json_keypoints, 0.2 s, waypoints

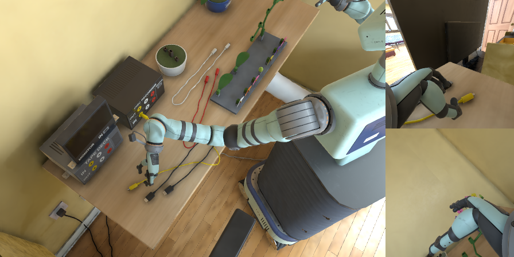R 489 -127 325, 7 99 12, 98 -9 19, 81, tips 13 -10 103, 18 89 104, 3 90 105. L 207 704 46, -4 64 -76, 100 6 0, 18, tips 13 -18 90, 14 -61 92, 5 -36 62. Base. Camera -211 701 1182, 41 -20 -89, -44 -90 0
{"right": {"points": [481.3, -245.6, 310.6, 440.1, -122.3, 315.5, 538.6, -131.1, 334.1], "thumb": [12.6, -10.3, 103.3], "index": [17.8, 89.0, 104.3], "middle": [3.4, 89.6, 105.3]}, "left": {"points": [211.8, 626.6, 137.3, 225.5, 705.0, 45.5, 187.8, 702.6, 45.6], "thumb": [13.4, -18.2, 90.3], "index": [13.7, -60.9, 91.9], "middle": [5.4, -36.2, 61.9]}, "base": [0.0, 0.0, 0.000]}

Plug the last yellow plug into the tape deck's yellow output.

{"right": {"points": [481.0, -246.2, 310.9, 439.8, -122.9, 315.7, 538.2, -131.8, 334.6]}, "left": {"points": [211.7, 626.7, 137.2, 225.9, 705.3, 45.5, 186.9, 702.8, 45.6], "thumb": [13.1, -18.1, 90.7], "index": [13.2, -61.0, 92.0], "middle": [5.4, -36.2, 62.0]}, "base": [-0.1, 0.1, 0.000]}
